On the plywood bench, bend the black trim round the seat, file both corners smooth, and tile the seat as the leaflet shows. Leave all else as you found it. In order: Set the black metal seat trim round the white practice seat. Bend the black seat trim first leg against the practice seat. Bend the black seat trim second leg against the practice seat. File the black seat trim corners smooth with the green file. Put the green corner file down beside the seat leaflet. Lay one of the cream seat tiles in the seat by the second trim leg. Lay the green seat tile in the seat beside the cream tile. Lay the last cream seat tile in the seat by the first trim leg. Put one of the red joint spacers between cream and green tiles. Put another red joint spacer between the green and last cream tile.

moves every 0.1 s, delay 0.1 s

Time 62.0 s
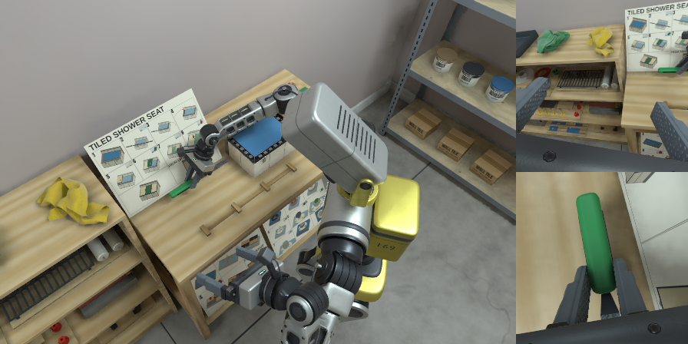C553 R437789447460585466436500577025e523725493 L479690331421537550562540567110e515733269

R500515500
R500507500500501500525
hold
R501501500500500500500
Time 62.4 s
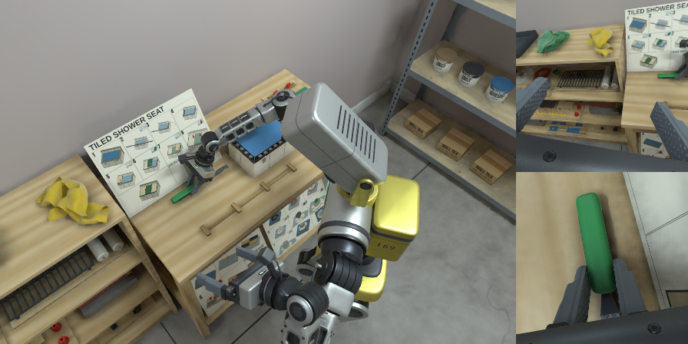C553 R437795447460586467436500577048e523727492 L479690331421537550562540567110e515733269

R500500500
hold
hold
R500488500
R501474501500500500509e503483506
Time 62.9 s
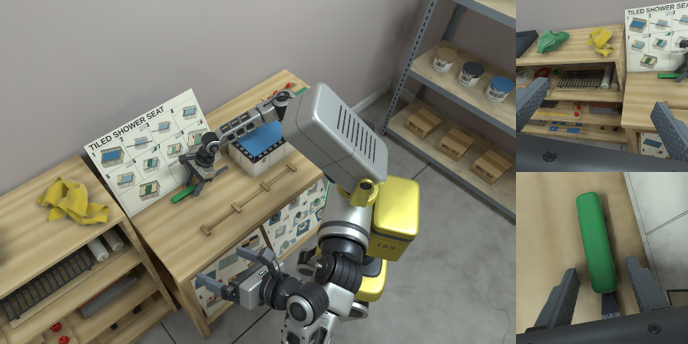C553 R437795447460586467436500577050e523727492 L479690331421537550562540567110e515733269

R505460504500503500500
R510453508500506499514
R514450512499509499500
R516451514499511498510
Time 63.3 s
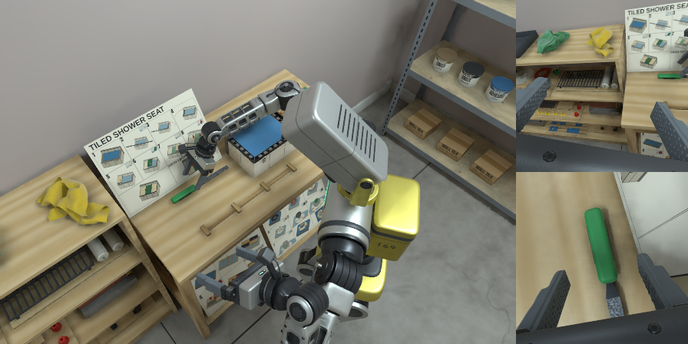C553 R440777450458586469441500581073e528716498 L479690331421537550562540567110e515733269

R518456515499512498500
R520462516499513498506
R522470519499514498500
R523478521499515498500
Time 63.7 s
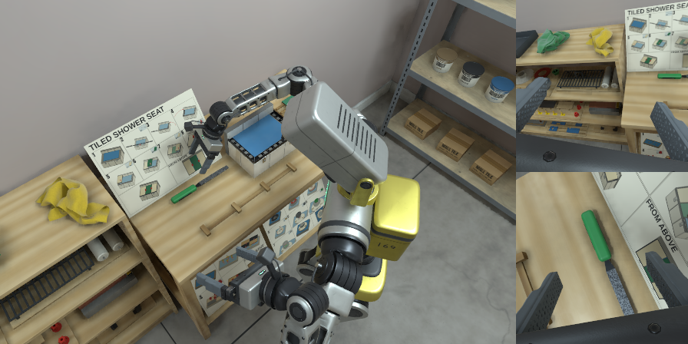C553 R448759457455586476457503590089e537708505 L479690331422537550562540567110e515733269

R525488522499517498500
R527495523499518498500
R528498524499518498500e528496511
R528500525499518497500e527495509
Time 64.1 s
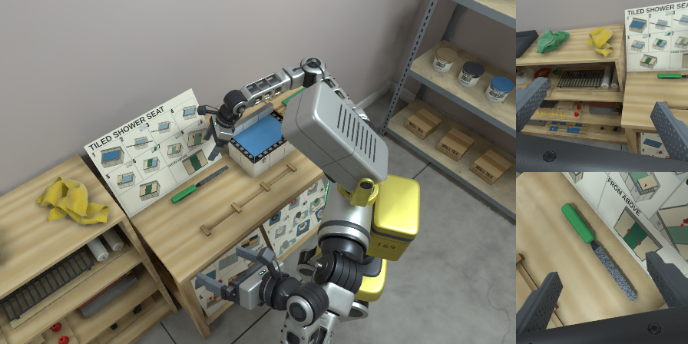C553 R459754466452587487481505598089e549705510 L479690331422537550562540567110e515733269

R528500525499518497500
R528501524499519498500
R528500524499519498500
R529500524499519497500
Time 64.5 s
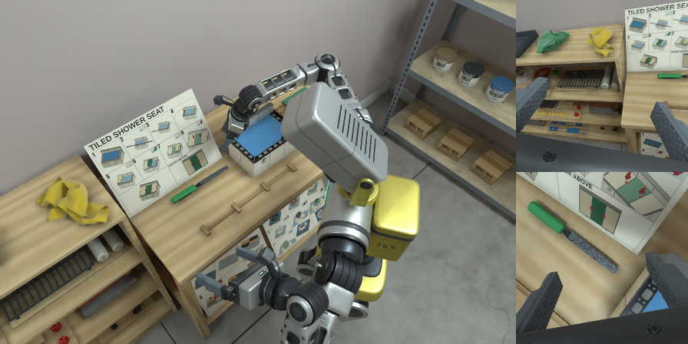C553 R471754477453588498509507599089e561706514 L479690331422537550562540567110e515733269

R529500524498518497500
R529500525499518498500
R529500525499519498500
R529500524499519498500
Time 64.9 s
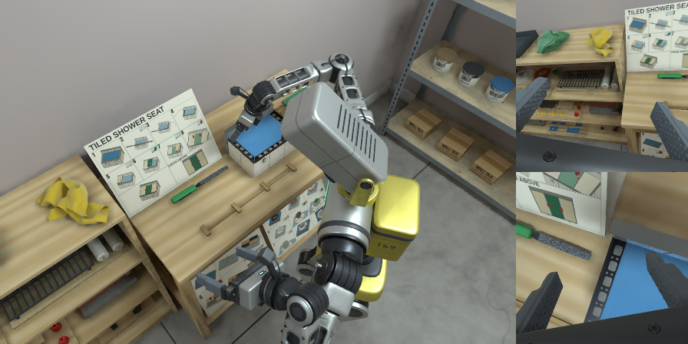C553 R483754488457590509536508593089e573708515 L479690331421537550562540567110e515733269

R529500524499519498500
R529500524499519497500
R529501524499518497500
R529501524499518498500
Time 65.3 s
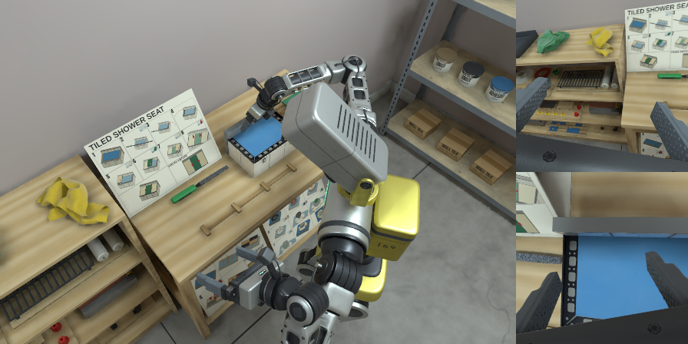C553 R495754498464591519561508579089e583710515 L479690331421537550562540567110e515733269

R530500524499519498500
R531500523499519497500
R532500521499519497500
R534501518499519498500
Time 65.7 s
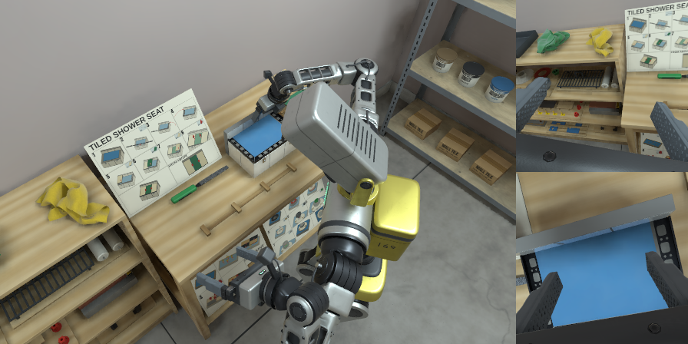C553 R508754509473593526580507559089e593712513 L479690331422537550562540567110e515733269

R537500514499518498500
R540500511499518498500
R543501507499519497500e528511488
R546501504499519497500e528513486
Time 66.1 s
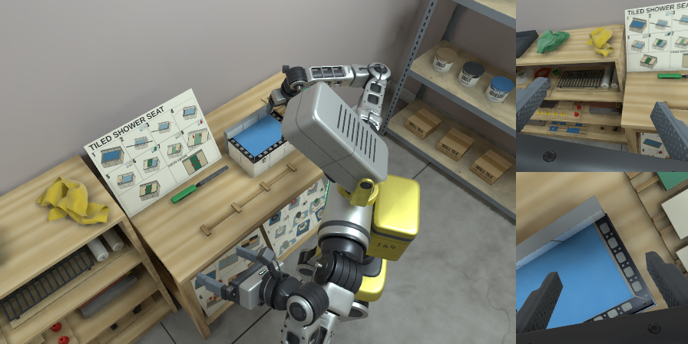C553 R524754515483594531594505535089e605715509 L479690331422537550562540567110e515733269

R547500501498519498500e532513482
R549501500498519498500
R548501499499519498500e532501477
R548502499499518497500e533492475
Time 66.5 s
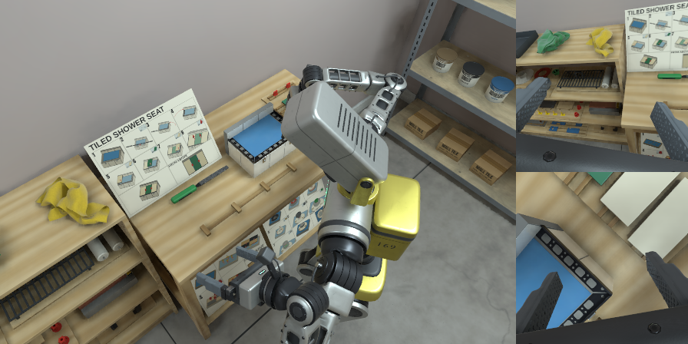C553 R545755516495595532600503507089e620719500 L479690331421537550562541567110e515733269

R541500499499515497500e530485476
R531499499499512498500e520487481
R516500500e511491489
Re505496496
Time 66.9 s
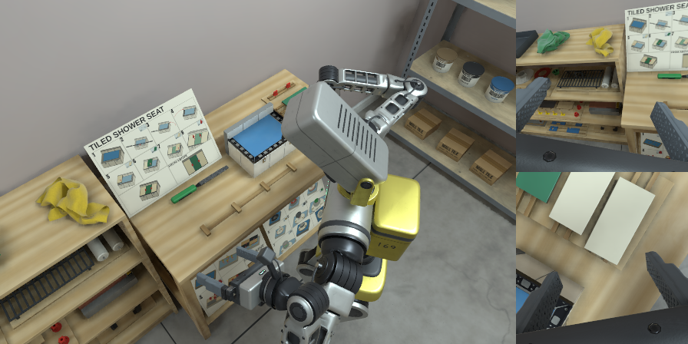C553 R561755515504595531599500486089e629714492 L479690331421537550562540567110e515733269

R500500500500500500500
hold
R501501501500501500500
R503506506502507499500
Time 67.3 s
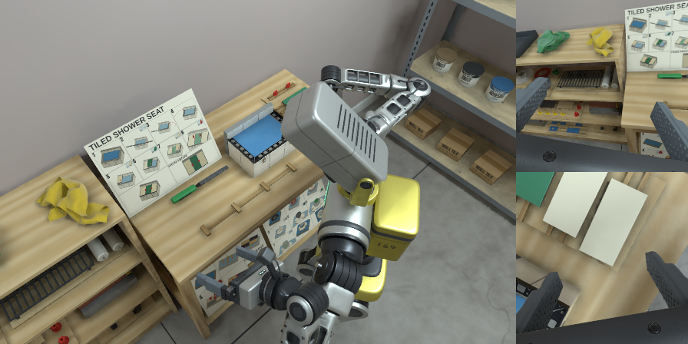C553 R561755515504595531599500486089e630714492 L479690331421537550562540567110e515733269

R506512511504513498500e496487503
R507515513505516497500
R508514513505517497497
R508514513505517498500
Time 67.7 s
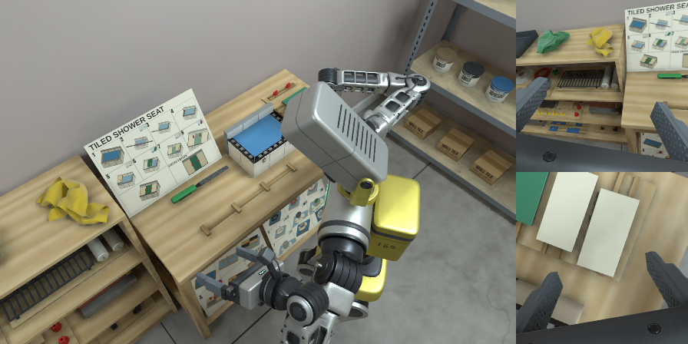C553 R563760520513593534595499468089e627710494 L479690331421537550562540567110e515733269

R508514513505517498500
R508515513505516497500
R508515513504516497500
R508515512504516498500
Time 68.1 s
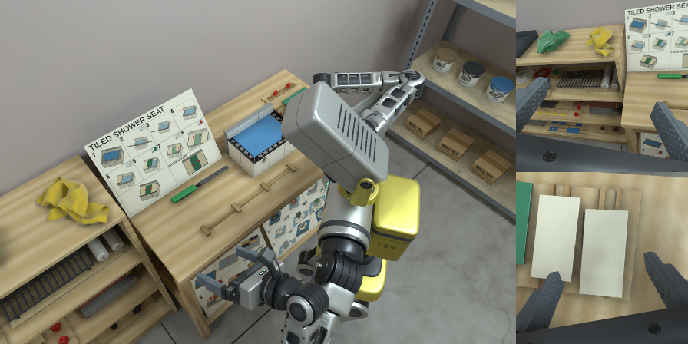C553 R567766526525590536584498445086e623709498 L479690331421537550562540567110e515733269

R507516511505515498497
R505524508504512498500
R503533505502508499500e489504509
R502536503
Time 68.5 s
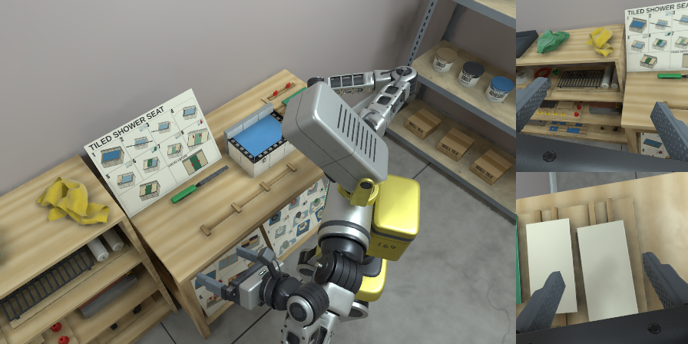C553 R569775530535587535571500429083e618709501 L479690331421537550562540567110e515733269

R501534501
R500527500
R499520499
R500510499500500500500
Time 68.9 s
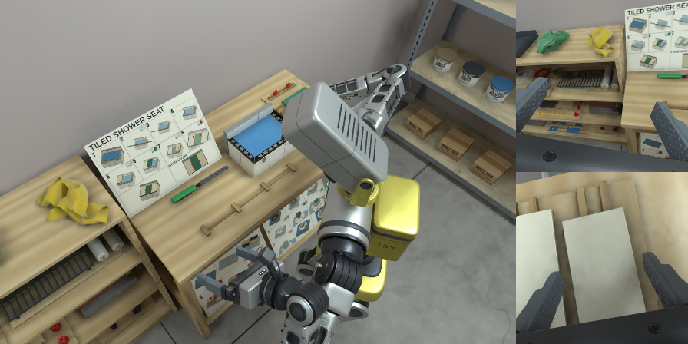C553 R570788530536587535570500428083e614709504 L479690331422537550562540567110e515733269

R500503500
hold
R500500500500500500460
R500500500500500500460
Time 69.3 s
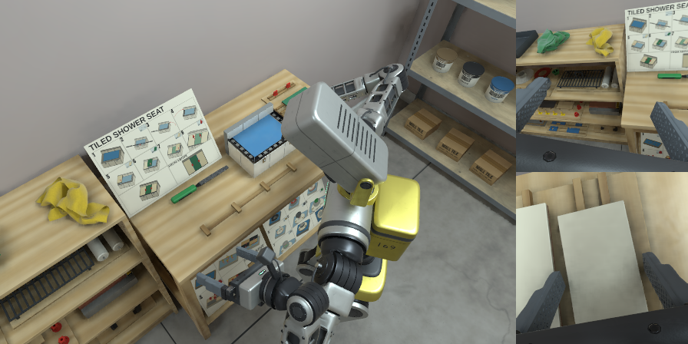C553 R570790530536587535570500428081e614709504 L479690331421537550562540567110e515733269

R500500500500500500490
R500500500500500500490
R500500500500500500490
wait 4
R498486500500499500500
R496472499500497500500
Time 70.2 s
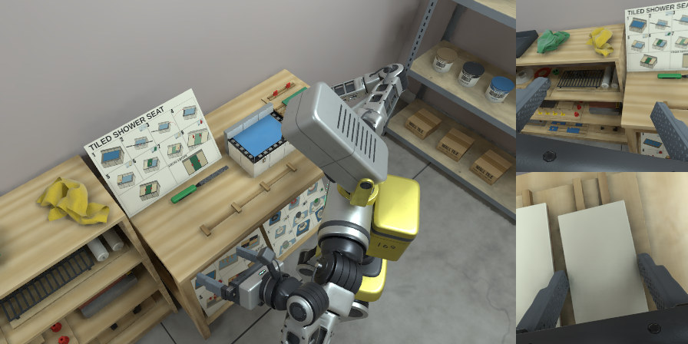C553 R569788530536587535570500429074e614709504 L479690331421537550562540567110e515733269

R490460498500493500500
R484456498500489500500e505502496
R480458496500487499500e502504499
R477465494500485500500
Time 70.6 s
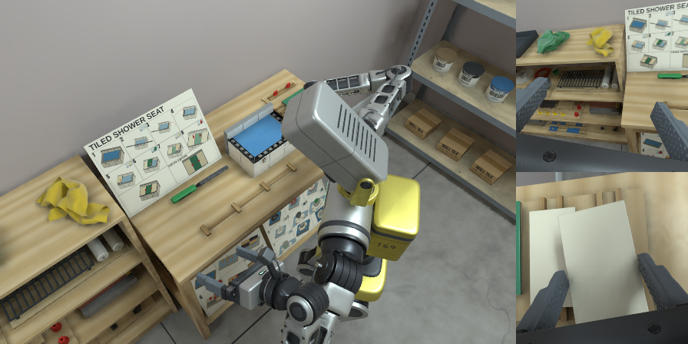C553 R563771529530587540579500439074e617709502 L479690331421537550562541567110e515733269

R474475490500483500500
R472482487500483500500
R470488485500482500500
R469490485500482500500
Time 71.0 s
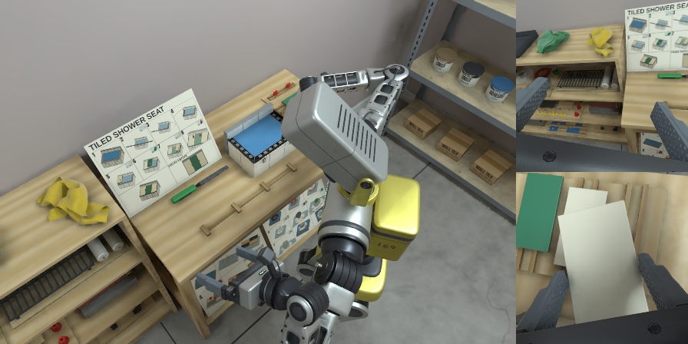C553 R552762524519587546592500462074e613710505 L479690331421537550562540567110e515733269

R469491484500482500500
R470491484500482500500
R470492484500482500500
R470494483500482500500
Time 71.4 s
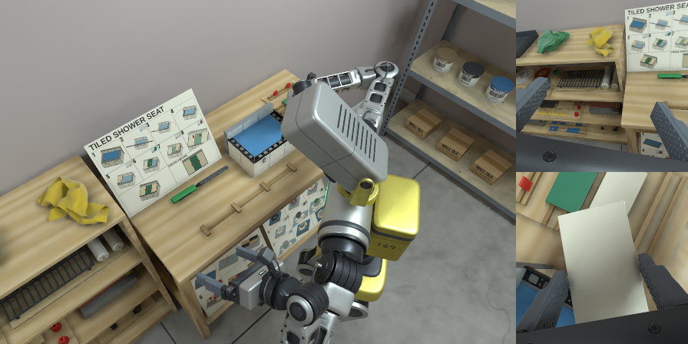C553 R539758517507587549599500487074e605710509 L479690331421537550562540567110e515733269

R470496483500481500500
R470497483500481501500
R470498482500482501500
R471500482500482500500
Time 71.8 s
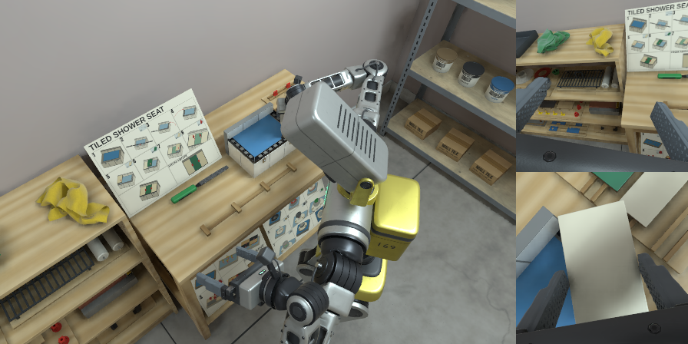C553 R526757509492587549599500515074e596711512 L479690331421537550562541567110e515733269

R471501482500482500500
R471501482500482500500
R471501481500482500500
R471501481500482500500
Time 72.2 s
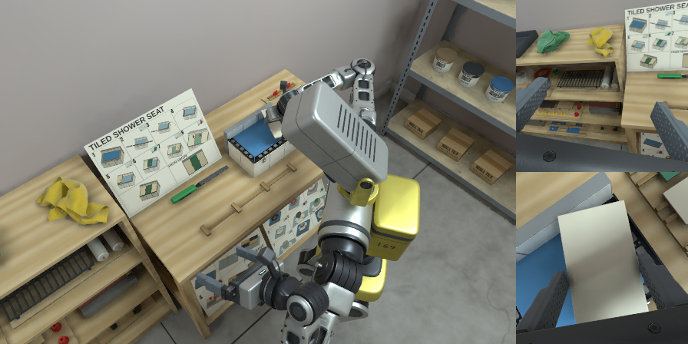C553 R514758501480587546591499541074e586712514 L479690331421537550562540567110e515733269

R471501481500481501500
R472501482500482501500
R477501484500485500500
R483500488500489500500
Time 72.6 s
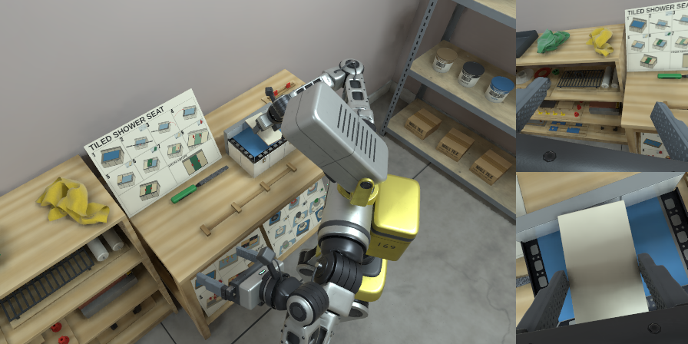C553 R502758493469587539578500563074e577713515 L479690331421537550562540567110e515733269

R491500494500494500500e494497501
R497499498
hold
hold
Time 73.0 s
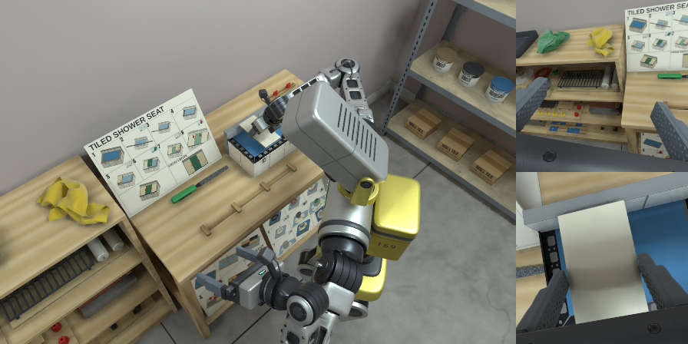C553 R500758492467587537575500567074e575712515 L479690331421537550562540567110e515733270

R500500500
hold
R497502498
R492504494
R486508489
R480512485
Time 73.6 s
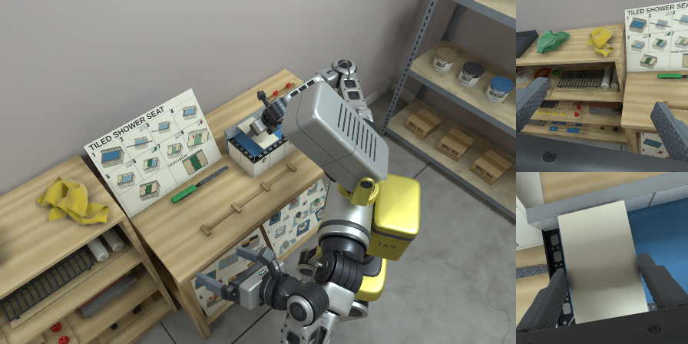C553 R497760489467587537575500567074e570713515 L479690331421537550562540567110e515733269

R480515487
R485517492
R491516497500499501500
R497514500
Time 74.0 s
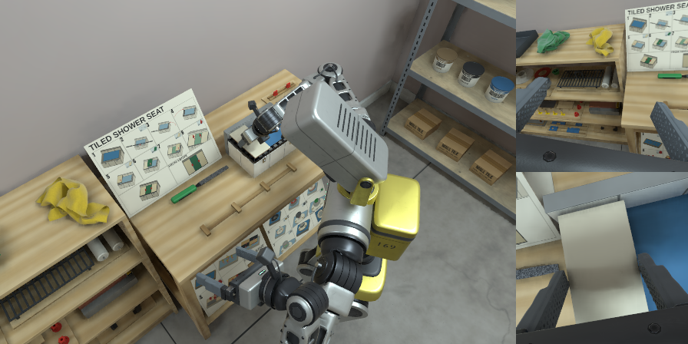C553 R490767485467587537574500567074e561716514 L479690331421537550562540567110e515733269

R499510500
R499505500
R499502499500500500514
R500501500500500500508
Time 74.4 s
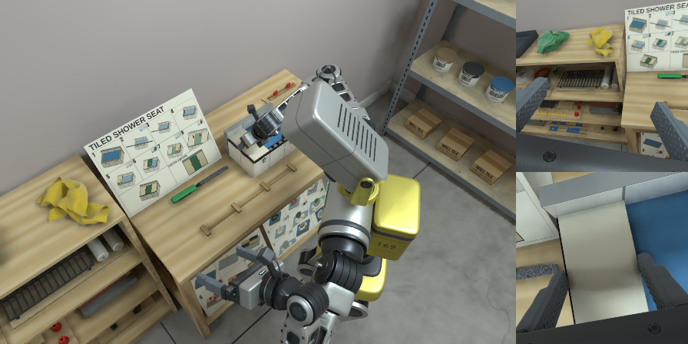C553 R490770485466586537574500567086e561717514 L479690331421537550562540567110e515733270

hold
hold
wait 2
R500491500e500493501
R501481502500501500505
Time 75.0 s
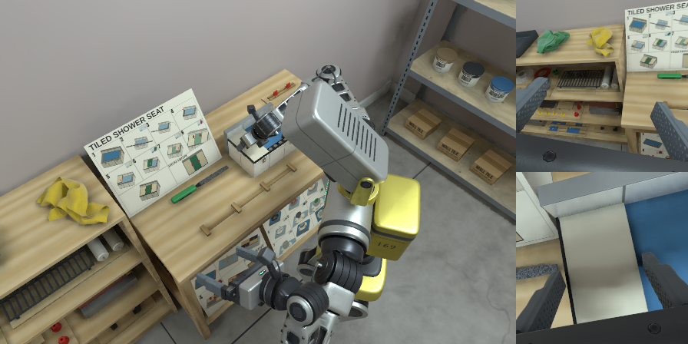C553 R490770485466587537574500567082e561716514 L479690331421537550562540567110e515733269

R508471510500506500500
R515467520500511499503
R520472528500515500500
R522481533500517500500
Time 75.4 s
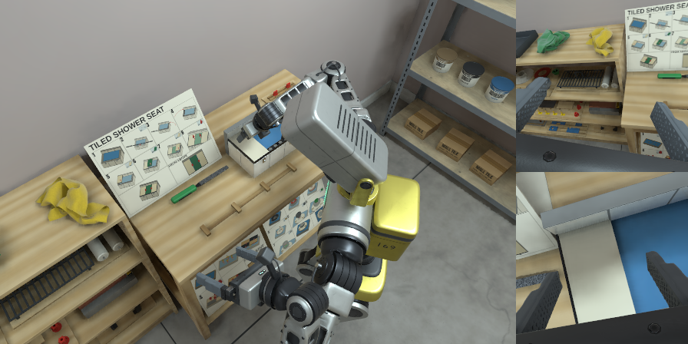C553 R494758491471587541581500559090e567712515 L479690331422537550562540567110e515733269

R523490535500518500500
R524497535500519500500
R525500535501519499500
R525500535501518499500
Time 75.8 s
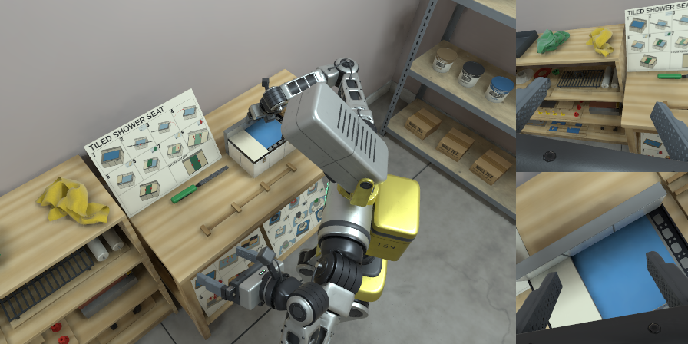C553 R504754506482587547594500535090e577712515 L479690331421537550562540567110e515733269

R524500535500518500500
R524500535500518500500
R524500535501518500500
R524500534501519500500
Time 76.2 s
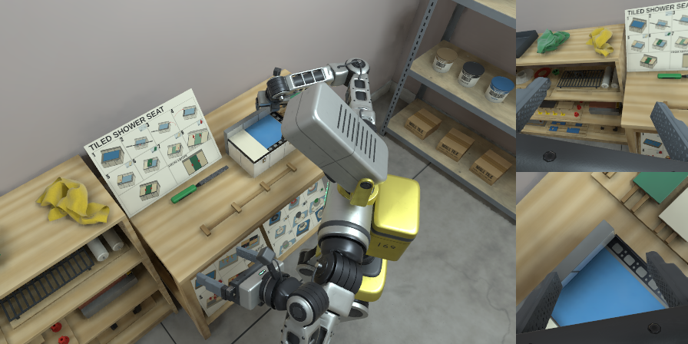C553 R514754521496586550600500509090e586712514 L479690331421537550562540567110e515733269

R524500534501519500500
R524501534500518500500
R525502535500518500500
R525503535501518500500
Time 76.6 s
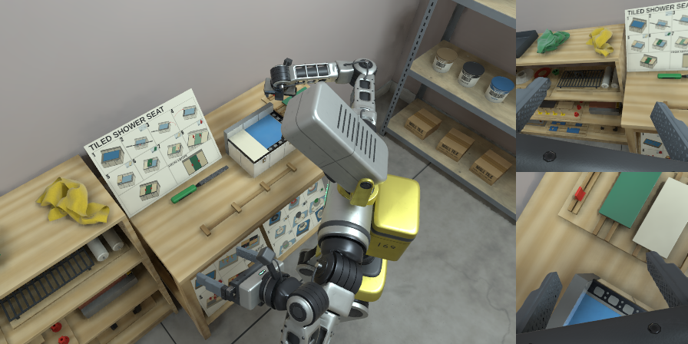C553 R524755536510586549598500481090e591711514 L479690331421537550562540567110e515733269

R524504534501518500500
R524505534500518500500
R524505534500518500500
R524506535501518499500
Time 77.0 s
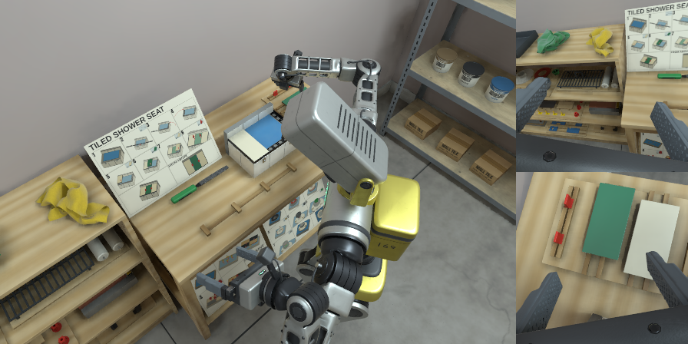C553 R534756551523586545590500455090e593711513 L479690331421537550562540567110e515733269

R523506534501518500500
R523507533501518500500
R520505528501515500500
R515504521500511500500
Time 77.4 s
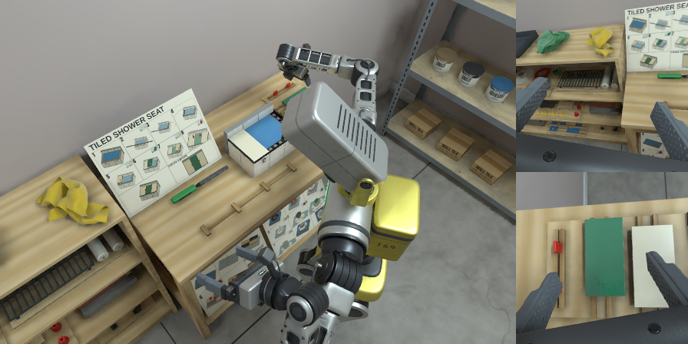C553 R544759566534586538574500433090e590712514 L479690331421537550562540567110e515733269

R507502511500506500500
hold
hold
hold
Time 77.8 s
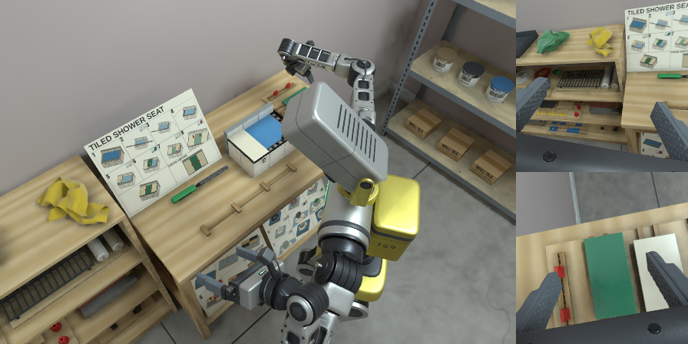C553 R547760570537586535569500428090e589712514 L479690331421537550562540567110e515733269

R500512500
R500526500500501500497
R500540500499502501500
R499547500499502501500
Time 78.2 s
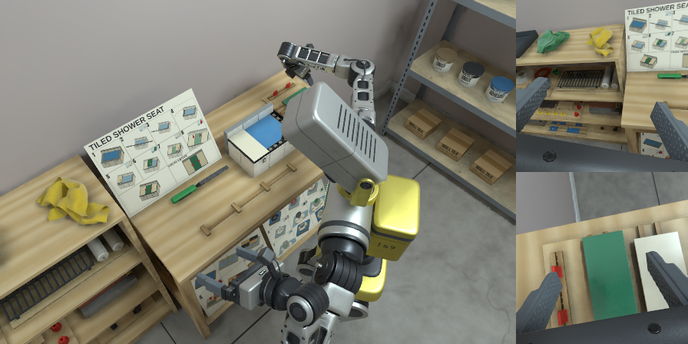C553 R547767570538586535568500427087e588713514 L479690331421537550562540567110e515733269

R499546500
R499540499500501501500
R499531499
R500522500
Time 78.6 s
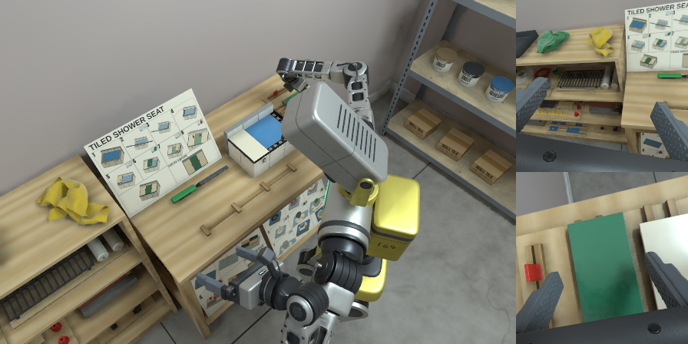C553 R546786570537586534567500426087e583716515 L479690331421537550562540567110e515733269

R499511500
hold
hold
R501501499500500500460
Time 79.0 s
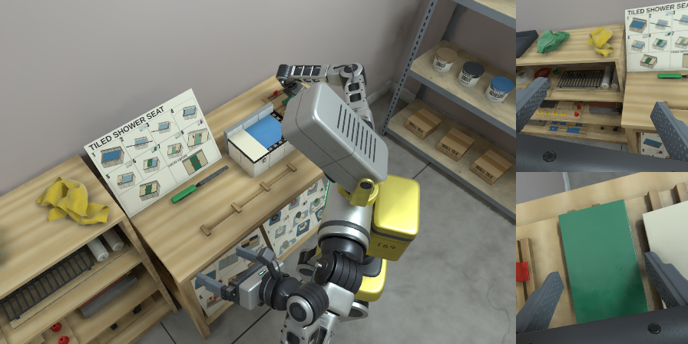C553 R546790570537586534567500426087e582717515 L479690331421537550562540567110e515733269

R501501499500500500460
R501501499500500500460
R500501500499500500490
R500501500499500500490
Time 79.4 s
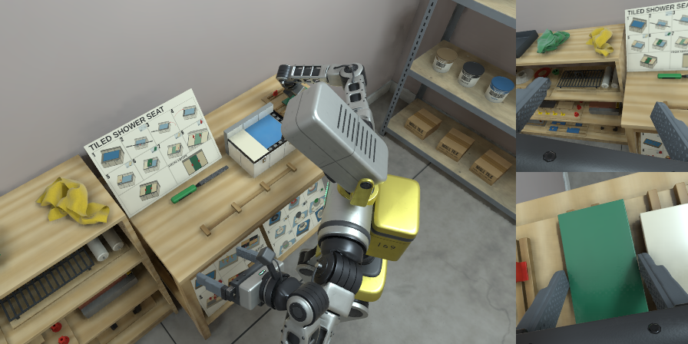C553 R546790570537586534567500426074e583717515 L479690331421537550562540567110e515733269

R500501500500500500490
hold
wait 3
R500487498500499500500
R499472495500497500500
